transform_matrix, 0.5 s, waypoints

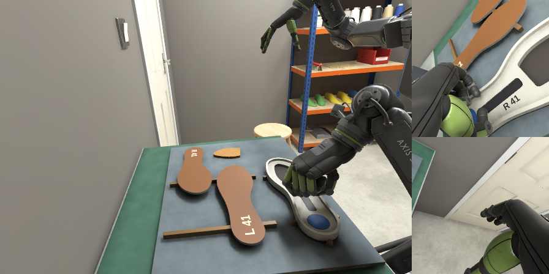R 424 -304 293, 0 0 -100, 100 0 0, 96, tips 15 -12 123, 21 106 124, 4 106 125, -13 107 122, -28 104 102. L 345 208 40, -3 13 -99, -96 -27 0, 9, tips 17 -30 106, 18 -64 108, 7 -44 70, -10 -41 61, -22 -40 55. Base. Camera 416 656 394, 29 -86 -42, -96 -28 -8
right matrix: 0.001 1.000 -0.002 0.424 1.000 -0.001 0.001 -0.304 0.001 -0.002 -1.000 0.293; gripper: 0.096; thumb: 0.015 -0.012 0.123; index: 0.021 0.106 0.124; middle: 0.004 0.106 0.125; ring: -0.013 0.107 0.122; little: -0.028 0.104 0.102
left matrix: 0.264 -0.964 -0.032 0.345 -0.955 -0.266 0.129 0.208 -0.133 -0.003 -0.991 0.040; gripper: 0.009; thumb: 0.017 -0.030 0.106; index: 0.018 -0.064 0.108; middle: 0.007 -0.044 0.070; ring: -0.010 -0.041 0.061; little: -0.022 -0.040 0.055
base: 0.000 0.000 0.000

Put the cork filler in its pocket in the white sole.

right matrix: 0.001 1.000 0.001 0.424 1.000 -0.001 -0.005 -0.304 -0.005 0.001 -1.000 0.293
left matrix: -0.185 -0.983 0.000 0.415 -0.978 0.185 0.094 0.146 -0.093 0.018 -0.996 0.070; thumb: 0.017 -0.029 0.106; index: 0.017 -0.064 0.108; middle: 0.007 -0.043 0.074; ring: -0.010 -0.041 0.064; little: -0.022 -0.040 0.058
